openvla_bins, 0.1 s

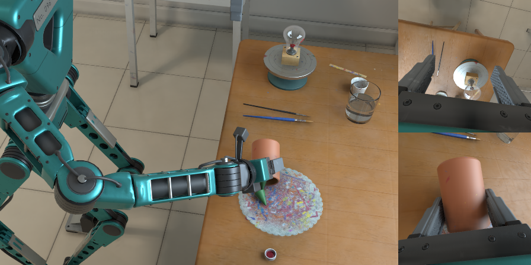R 155 81 1277, 48 -7 87, 86 -17 -49, 67. L 100 -326 1358, 0 68 73, 17 -72 67, 94. Camera 1039, 0 -68 -73

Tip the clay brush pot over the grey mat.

128 127 128 135 128 128 155 128 128 128 128 128 128 255
